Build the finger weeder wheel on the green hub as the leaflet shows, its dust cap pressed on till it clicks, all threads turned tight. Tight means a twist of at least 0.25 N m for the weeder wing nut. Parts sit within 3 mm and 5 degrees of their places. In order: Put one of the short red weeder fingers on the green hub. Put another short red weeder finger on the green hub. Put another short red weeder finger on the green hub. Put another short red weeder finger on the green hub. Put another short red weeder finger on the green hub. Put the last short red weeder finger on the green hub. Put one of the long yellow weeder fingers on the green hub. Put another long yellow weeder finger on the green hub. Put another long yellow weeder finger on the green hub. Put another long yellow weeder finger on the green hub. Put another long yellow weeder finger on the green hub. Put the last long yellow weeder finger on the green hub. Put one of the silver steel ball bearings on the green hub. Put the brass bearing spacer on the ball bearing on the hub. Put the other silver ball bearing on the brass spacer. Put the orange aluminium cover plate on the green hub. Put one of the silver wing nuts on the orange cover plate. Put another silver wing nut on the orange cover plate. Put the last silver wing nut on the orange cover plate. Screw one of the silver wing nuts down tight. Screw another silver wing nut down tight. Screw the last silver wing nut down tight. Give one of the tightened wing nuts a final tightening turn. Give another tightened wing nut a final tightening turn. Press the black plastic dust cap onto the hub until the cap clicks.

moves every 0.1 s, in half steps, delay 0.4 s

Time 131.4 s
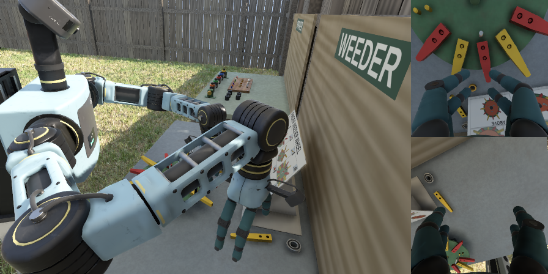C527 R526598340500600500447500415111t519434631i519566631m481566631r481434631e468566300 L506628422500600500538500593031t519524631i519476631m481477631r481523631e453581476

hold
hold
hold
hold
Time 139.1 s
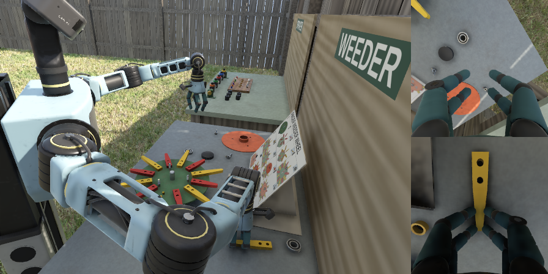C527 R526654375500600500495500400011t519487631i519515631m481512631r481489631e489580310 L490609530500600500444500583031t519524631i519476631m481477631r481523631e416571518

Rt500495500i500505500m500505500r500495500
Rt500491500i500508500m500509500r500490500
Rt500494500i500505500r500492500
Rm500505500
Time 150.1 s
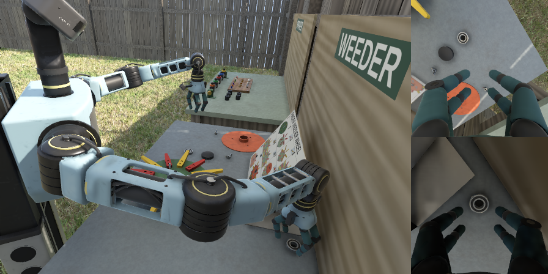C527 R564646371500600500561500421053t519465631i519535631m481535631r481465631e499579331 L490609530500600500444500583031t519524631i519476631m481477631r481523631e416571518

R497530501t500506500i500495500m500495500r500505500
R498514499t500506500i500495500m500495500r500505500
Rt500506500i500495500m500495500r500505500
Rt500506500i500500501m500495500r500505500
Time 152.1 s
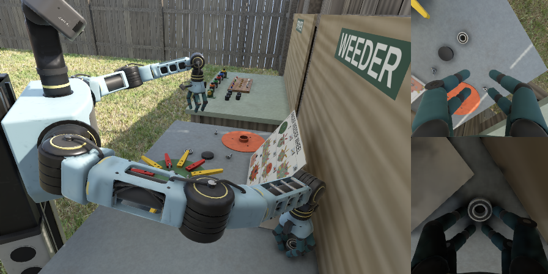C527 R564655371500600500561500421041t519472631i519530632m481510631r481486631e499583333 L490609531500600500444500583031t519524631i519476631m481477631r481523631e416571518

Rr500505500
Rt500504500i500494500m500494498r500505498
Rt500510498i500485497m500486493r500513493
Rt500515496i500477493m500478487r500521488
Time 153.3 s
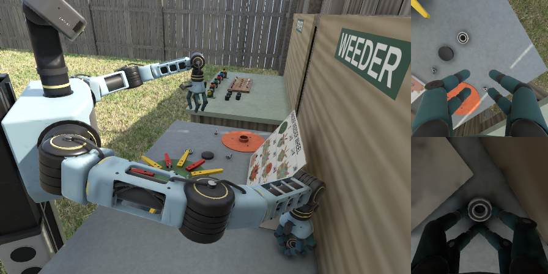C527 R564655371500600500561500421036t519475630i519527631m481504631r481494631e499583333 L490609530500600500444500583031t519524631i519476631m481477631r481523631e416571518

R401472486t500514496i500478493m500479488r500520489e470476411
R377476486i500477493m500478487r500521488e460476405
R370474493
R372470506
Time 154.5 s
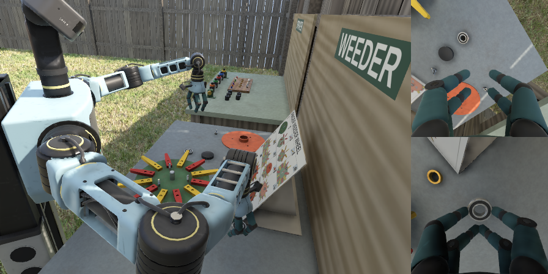C527 R520639376501600500561499421036t519475630i519527631m481504631r481494631e488575307 L490609530500600500444500583031t519524631i519476631m481477631r481523631e416572518

R406474588
R410482593
R414488598
R418494600502502501500
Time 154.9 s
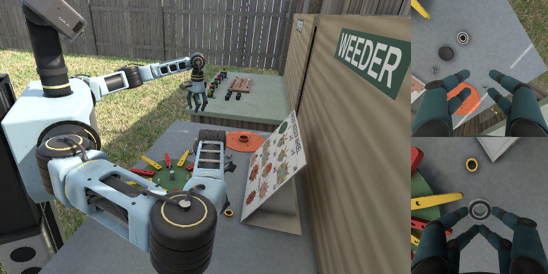C527 R502632388501600500560499420036t519475630i519527631m481504631r481494631e491574311 L490609530500600500444500583031t519524631i519476631m481477631r481523631e416571518

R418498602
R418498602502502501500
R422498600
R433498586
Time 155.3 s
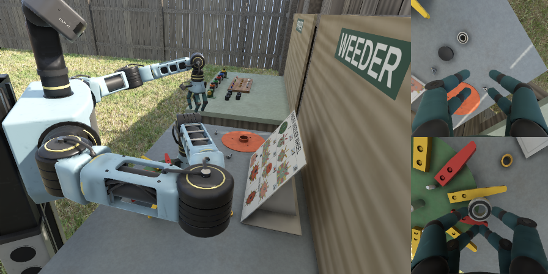C527 R487629405501600499560499420036t519475630i519527631m481504631r481494631e499572327 L490609531500600500444500583031t519524631i519476631m481477631r481523631e416572518

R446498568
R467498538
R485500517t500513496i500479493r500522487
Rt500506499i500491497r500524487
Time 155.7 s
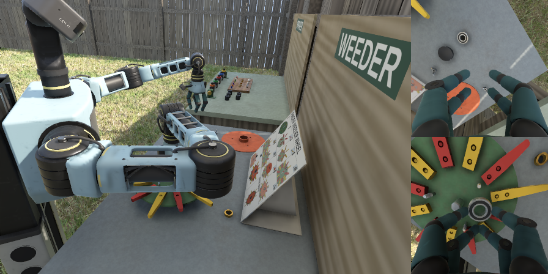C527 R473629423500600499560499420036t519475630i519527631m481504631r481494631e502573350 L490609531500600500444500583031t519524631i519476631m481477631r481523631e416572518

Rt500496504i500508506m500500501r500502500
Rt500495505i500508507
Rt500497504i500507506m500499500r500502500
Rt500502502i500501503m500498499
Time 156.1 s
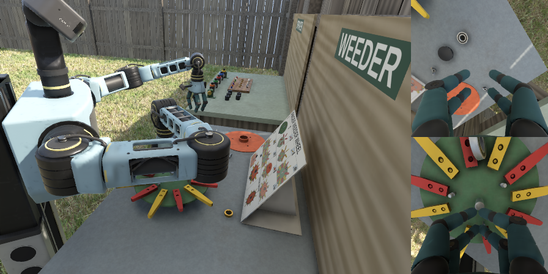C527 R467629430500600500559500420000t519490626i519504624m481504631r481494631e500573362 L490609531500600500444500583031t519524631i519476631m481477631r481523631e416572518

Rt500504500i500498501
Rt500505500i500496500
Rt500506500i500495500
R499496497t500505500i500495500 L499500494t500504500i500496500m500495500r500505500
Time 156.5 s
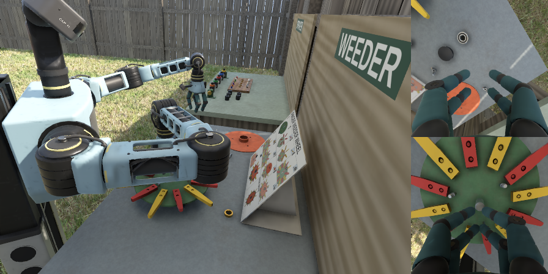C527 R467629431500600500559500420010t518486631i519512630m481506632r481493632e500573362 L490609531500600500444500583031t519524631i519476631m481477631r481523631e416572518

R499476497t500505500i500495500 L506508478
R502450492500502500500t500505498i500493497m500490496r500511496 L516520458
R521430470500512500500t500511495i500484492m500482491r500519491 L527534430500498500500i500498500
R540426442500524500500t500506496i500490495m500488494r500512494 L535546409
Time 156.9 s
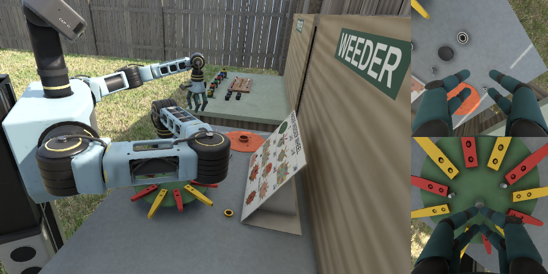C527 R467629430500600500560500420000t518492631i519507631m481506632r481493632e500573362 L490609531500600500444500583032t519524631i519476631m481476631r481524631e416572518

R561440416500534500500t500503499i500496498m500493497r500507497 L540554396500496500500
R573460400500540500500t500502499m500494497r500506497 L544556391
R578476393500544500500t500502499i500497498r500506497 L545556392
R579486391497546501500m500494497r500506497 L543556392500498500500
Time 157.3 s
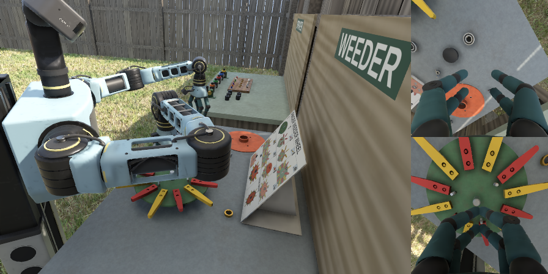C527 R469620428500600500556500417000t518494631i519506631m481506632r481495632e501570360 L493614523500600500443500582039t519528631i519472631m481472631r481528631e418573517

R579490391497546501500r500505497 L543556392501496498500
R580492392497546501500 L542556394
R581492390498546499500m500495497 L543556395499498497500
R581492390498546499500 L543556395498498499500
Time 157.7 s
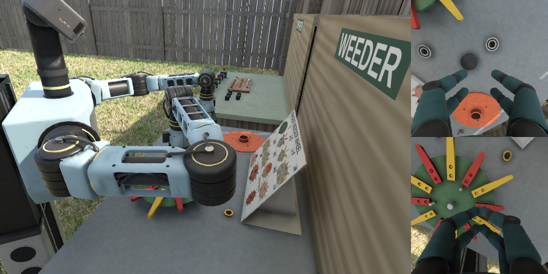C527 R484613408500600501531501405000t518494631i519507631m481506632r481494632e500568334 L503625501499600500442499581039t519528631i519472631m481472631r481528631e427579511

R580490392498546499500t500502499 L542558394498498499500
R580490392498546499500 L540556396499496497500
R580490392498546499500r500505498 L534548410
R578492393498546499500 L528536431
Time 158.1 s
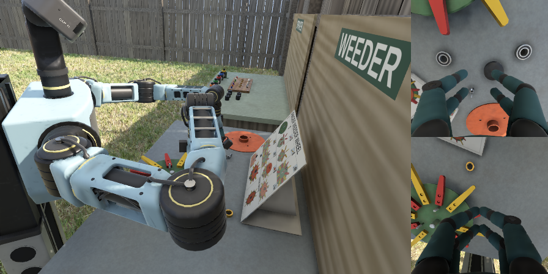C527 R499611389500600501503501400000t518494631i519507631m481506631r481494631e492569314 L511636482499600500440499580039t519528631i519472631m481472631r481528631e437584501

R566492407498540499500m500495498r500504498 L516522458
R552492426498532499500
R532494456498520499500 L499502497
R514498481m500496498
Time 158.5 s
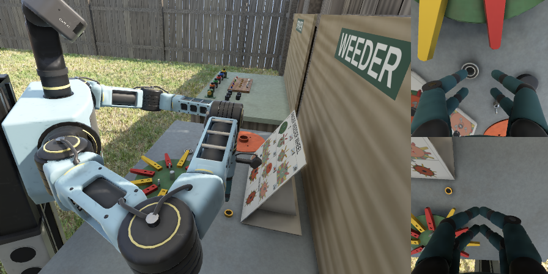C527 R512610372499600501478501402000t518494631i519507630m481506631r481494631e485570304 L517644467500600500439499579039t519528631i519472631m481472631r481528631e443587491

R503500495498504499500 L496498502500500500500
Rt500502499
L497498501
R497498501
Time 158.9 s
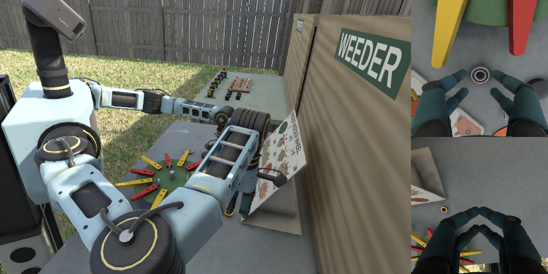C527 R521609360499600501461501408000t518494631i519507630m481506631r481494631e480570298 L519646463500600500439500579039t519528631i519472631m481472631r481528631e445588486

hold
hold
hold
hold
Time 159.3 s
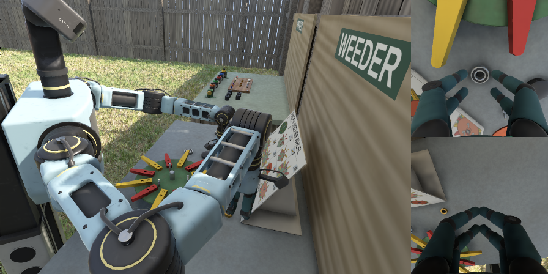C527 R521609360500600500460500408000t518493631i519506630m481507631r481494631e480570298 L519646463500600500439500579039t519528631i519472631m481472631r481528631e446588486

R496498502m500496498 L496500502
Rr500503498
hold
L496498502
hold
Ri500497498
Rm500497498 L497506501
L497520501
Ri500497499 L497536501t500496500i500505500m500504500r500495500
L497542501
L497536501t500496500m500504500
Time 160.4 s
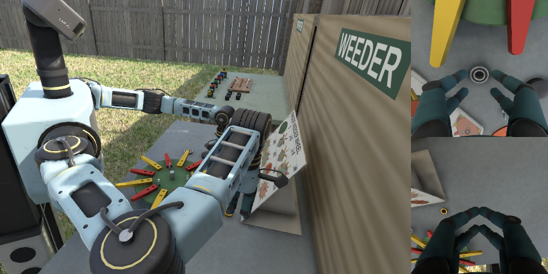C527 R521609360500600500460500408000t518494631i519507630m481506631r481493630e480570298 L519646464500600500439500579039t519528631i519472631m481472631r481528631e445588487

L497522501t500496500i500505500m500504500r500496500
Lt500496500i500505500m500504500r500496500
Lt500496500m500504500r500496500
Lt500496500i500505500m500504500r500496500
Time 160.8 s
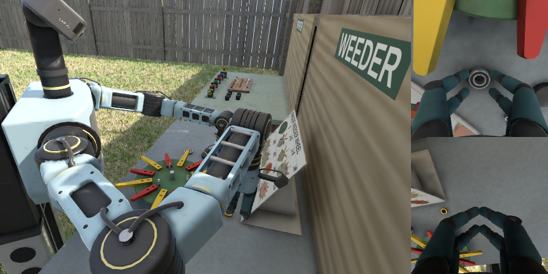C527 R521609360500600500460500408000t518494630i519507630m481507630r481494630e480570298 L519653463500600500439500579032t519524631i519476631m481475631r481524631e445590485

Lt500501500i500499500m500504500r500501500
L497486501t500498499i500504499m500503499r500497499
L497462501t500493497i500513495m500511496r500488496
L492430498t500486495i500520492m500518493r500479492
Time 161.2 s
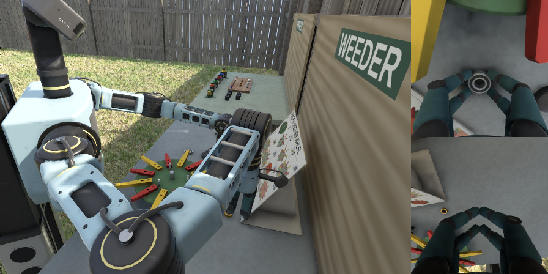C527 R521609360500600500460500408000t518494630i519507630m481507630r481494630e480570298 L519654463500600500439500579025t519520631i519480631m481479631r481521631e445591485

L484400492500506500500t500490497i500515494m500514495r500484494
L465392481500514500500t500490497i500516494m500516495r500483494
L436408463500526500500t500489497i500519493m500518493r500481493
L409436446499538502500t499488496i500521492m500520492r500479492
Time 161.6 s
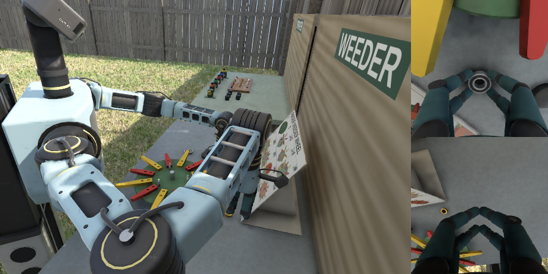C527 R521609360500600500460500408000t518494630i519507630m481507630r481494630e480570298 L519651463500600500439500579022t519519630i519482631m481481630r481520631e445590485

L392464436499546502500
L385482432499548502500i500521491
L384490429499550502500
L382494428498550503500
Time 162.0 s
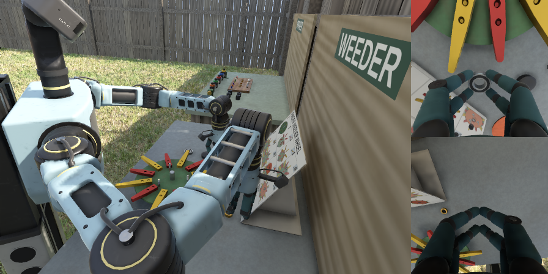C527 R521609360500600500460500408000t518494630i519507630m481507630r481494630e480570298 L512634459501600501447500585020t519518630i519482630m481482630r481519630e443584492

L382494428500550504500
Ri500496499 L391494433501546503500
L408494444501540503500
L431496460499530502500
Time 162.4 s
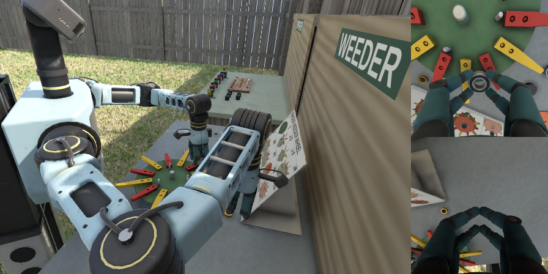C527 R521609360500600500460500408000t518494630i519507630m481507630r481494630e480570298 L492630446502600500475500597020t519518630i519482631m481482630r481518630e438585499

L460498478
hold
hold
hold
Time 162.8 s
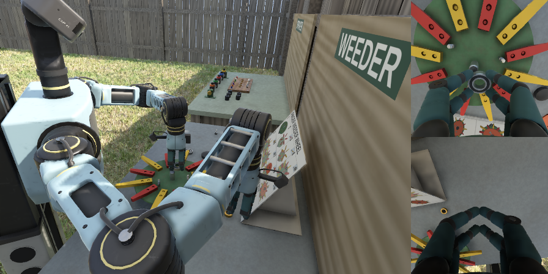C527 R521609360500600500460500408000t518494631i519507631m481507630r481494630e480570298 L474629435501600501501499600020t519518630i519482631m481482630r481518630e436586500

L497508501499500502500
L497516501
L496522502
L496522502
